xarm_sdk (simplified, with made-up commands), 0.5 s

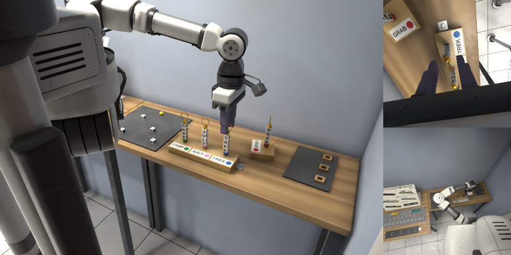R 622 -42 925, -1 -1 -100, -99 -16 1, 33. Base. Camera 50 -386 1323, 66 54 -52, 63 -77 -1
arm.set_servo_cartesian([621.6, -41.8, 924.7, 179.6, -0.2, -81.0])
arm.set_gripper_position(252)
base.move(0.0, 0.0, 0.0)

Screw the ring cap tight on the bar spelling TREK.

arm.set_servo_cartesian([621.6, -42.3, 924.8, 179.5, -0.2, -81.2])
arm.set_gripper_position(0)
